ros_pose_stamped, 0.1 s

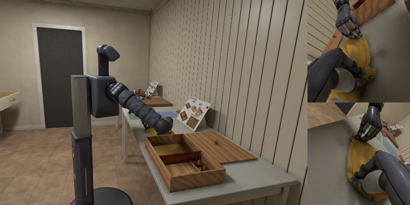R 470 -107 29, 13 22 -97, 17 96 24, 0, tips 12 41 124, 21 45 124, 1 50 127, -12 47 122, -28 49 109. L 470 88 30, 12 -22 -97, -17 96 -24, 0, tips 14 -37 125, 21 -50 126, 3 -47 125, -12 -47 122, -28 -49 109. Base. Camera -375 -1250 605, 55 81 -21, 83 -56 4
right_pose: {position: {x: 0.4704, y: -0.1073, z: 0.0294}, orientation: {x: 0.090, y: 0.988, z: 0.115, w: 0.053}}
right_gripper: {position: 0.0000}
right_thumb: {thumb_x: 0.0124, thumb_y: 0.0410, thumb_z: 0.1242}
right_index: {index_x: 0.0211, index_y: 0.0451, index_z: 0.1238}
right_middle: {middle_x: 0.0013, middle_y: 0.0502, middle_z: 0.1267}
right_ring: {ring_x: -0.0124, ring_y: 0.0467, ring_z: 0.1217}
right_little: {little_x: -0.0280, little_y: 0.0487, little_z: 0.1093}
left_pose: {position: {x: 0.4698, y: 0.0880, z: 0.0299}, orientation: {x: -0.092, y: 0.988, z: -0.116, w: 0.052}}
left_gripper: {position: 0.0000}
left_thumb: {thumb_x: 0.0136, thumb_y: -0.0373, thumb_z: 0.1248}
left_index: {index_x: 0.0209, index_y: -0.0504, index_z: 0.1257}
left_middle: {middle_x: 0.0031, middle_y: -0.0470, middle_z: 0.1254}
left_ring: {ring_x: -0.0123, ring_y: -0.0471, ring_z: 0.1220}
left_little: {little_x: -0.0276, little_y: -0.0492, little_z: 0.1091}
base: {forward: 0.0000, left: 0.0000, turn_left: 0.000}

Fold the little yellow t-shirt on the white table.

right_pose: {position: {x: 0.4747, y: -0.1070, z: 0.0494}, orientation: {x: 0.094, y: 0.986, z: 0.124, w: 0.057}}
right_gripper: {position: 0.0001}
right_thumb: {thumb_x: 0.0203, thumb_y: 0.0774, thumb_z: 0.1041}
right_index: {index_x: 0.0187, index_y: 0.0273, index_z: 0.1140}
right_middle: {middle_x: 0.0052, middle_y: 0.0366, middle_z: 0.1192}
right_ring: {ring_x: -0.0124, ring_y: 0.0465, ring_z: 0.1216}
right_little: {little_x: -0.0278, little_y: 0.0495, little_z: 0.1093}
left_pose: {position: {x: 0.4741, y: 0.0877, z: 0.0498}, orientation: {x: -0.096, y: 0.986, z: -0.125, w: 0.056}}
left_thumb: {thumb_x: 0.0206, thumb_y: -0.0767, thumb_z: 0.1036}
left_index: {index_x: 0.0188, index_y: -0.0273, index_z: 0.1142}
left_middle: {middle_x: 0.0049, middle_y: -0.0366, middle_z: 0.1197}
left_ring: {ring_x: -0.0123, ring_y: -0.0468, ring_z: 0.1219}
left_little: {little_x: -0.0280, little_y: -0.0497, little_z: 0.1091}
base: {forward: 0.0000, left: 0.0000, turn_left: 0.001}
